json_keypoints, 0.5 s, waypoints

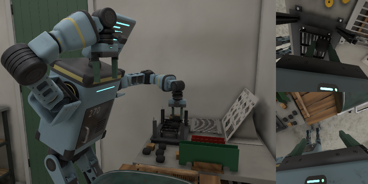R 325 -266 442, 0 0 -100, 0 -100 0, 110. L 417 430 103, 0 0 -100, 99 14 0, 40. Base. Camera 772 -968 532, -41 90 -18, 91 41 -2
{"right": {"points": [324.8, -266.5, 561.6, 325.2, -201.4, 441.6, 325.1, -331.4, 441.5]}, "left": {"points": [416.9, 430.6, 223.0, 446.7, 434.5, 103.0, 387.0, 426.3, 103.1]}, "base": [0.0, 0.0, 0.000]}

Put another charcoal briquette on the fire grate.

{"right": {"points": [324.8, -266.5, 561.6, 325.2, -201.4, 441.7, 325.2, -331.4, 441.6]}, "left": {"points": [416.6, 430.0, 209.0, 445.5, 434.1, 89.1, 388.3, 426.3, 89.0]}}
